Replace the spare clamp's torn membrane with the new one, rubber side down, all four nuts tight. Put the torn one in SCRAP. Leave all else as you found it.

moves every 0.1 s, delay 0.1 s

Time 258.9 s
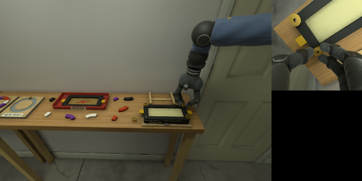C535 R565617385500600500435500576011t500482676i515516677m485514678e650508321 E502535

R498499500500549500500
R497498500500547500500e502508502
R498498500500531500500
R498499501500512500500
hold
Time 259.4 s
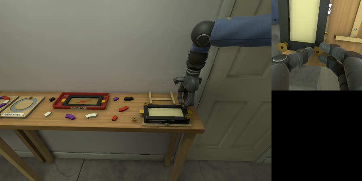C535 R564617385500600500502500600011t500482676i515516677m485514677e650511321 E502535

hold
R499498500t500508497i500495498m500495498e500496498
Rt500501500i500499500m500499500e499492497
R498497500t500499500i500501500m500501500e498491497
R498497500500496500500t500498500i500503500m500503500e498491497
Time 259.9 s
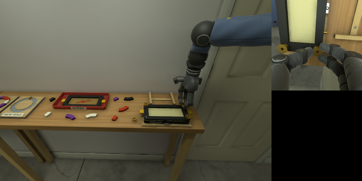C535 R565617385500600500502500600013t500479677i515516678m485514678e650507321 E502535

R499498500500479500500t500497500i500504500m500504500e498492498
R499498500501461500500t500495499i500507500m500509500
R499498499501453500500t500495499e499495498
R499498499500451500500t500495499
R499498499500451500500t500499500e499494498
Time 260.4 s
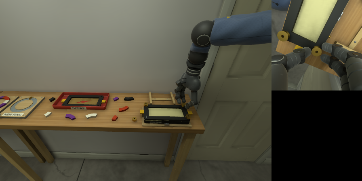C535 R564617385500600500449500586027t500474676i515523677m485523678e648503320 E502535

R499499499500451500500
R499499499501451500500e498494498
R499499499501451500500
R499498499500452500500e498493498
R499499499500453500500
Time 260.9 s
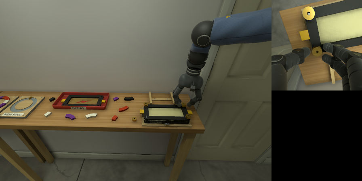C535 R565617385500600501401500512028t500473676i515524677m485524678e646499319 E502535

R498499499500454500500i500501500
R498498499500454500500
R499498499500453500500
R499498499501452500500
R499499499501451501500e499496498
